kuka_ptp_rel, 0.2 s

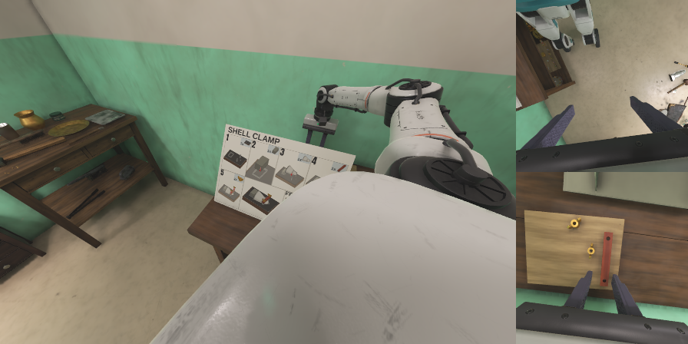R joints 91 87 -110 54 -78 75 -136, 316 -726 72, 0 1 -100, 98 22 0, 45. L joints 115 40 -97 95 -70 98 -124, 461 190 307, 0 0 -100, 0 100 0, 128. Torso joints 389. Base. Head -52 44. Camera 121 -65 562, 44 -57 -70, -79 -62 0

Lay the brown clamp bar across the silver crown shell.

R: PTP_REL {A1 -1.23, A2 -2.20, A3 -0.55, A4 -2.68, A5 1.62, A6 -0.80, A7 -3.36}
